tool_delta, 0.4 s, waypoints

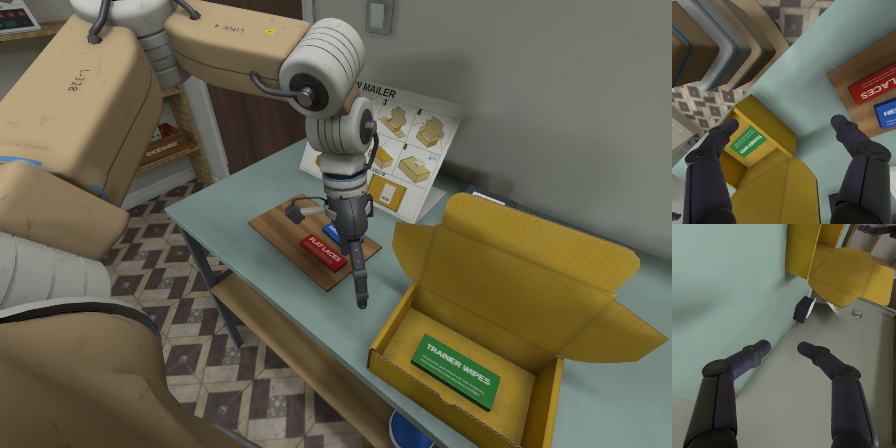R 499 376 -4, -23 40 88, -43 -86 28, 30, tips 0 -24 146, 0 23 146. L 26 388 313, 9 98 -16, -17 18 97, 109, tips 0 64 146, 0 -62 147. Base. Head 40 42. Camera 525, 0 67 74, 100 0 0

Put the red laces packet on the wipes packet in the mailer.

R500500500t500501500i500500500 L524617515483483453517t500510500i500489499 B500500500 E499500
